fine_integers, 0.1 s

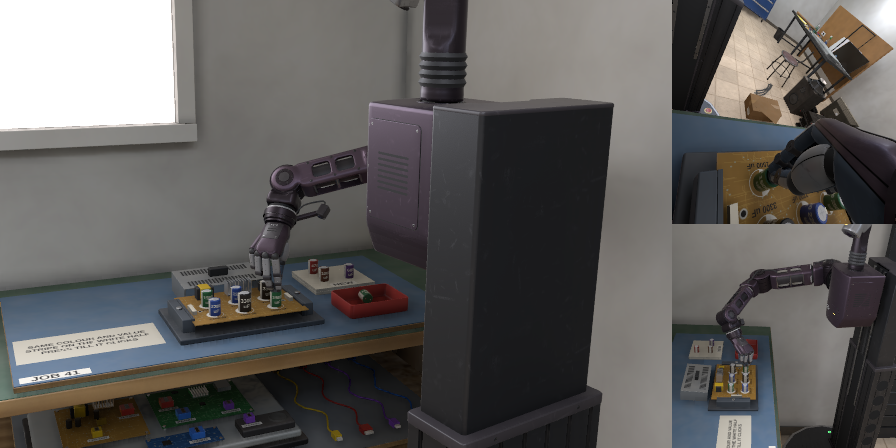R 467 23 87, 0 0 -100, -61 79 0, 0, tips 13 36 104, 20 42 105, 6 42 105, -8 34 53, -18 33 48. Base. Camera -791 756 566, 80 -55 -24, -57 -82 1
46706,2338,8661,-10078,29707,38,0,1291,3570,10435,2004,4183,10532,571,4156,10509,-799,3353,5283,-1796,3304,4795,0,0,0

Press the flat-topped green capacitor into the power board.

46627,2275,7519,-10104,29730,14,21,1391,4624,10036,1806,3628,10283,465,3709,10264,-802,3353,5167,-1795,3305,4616,-15,-3,0
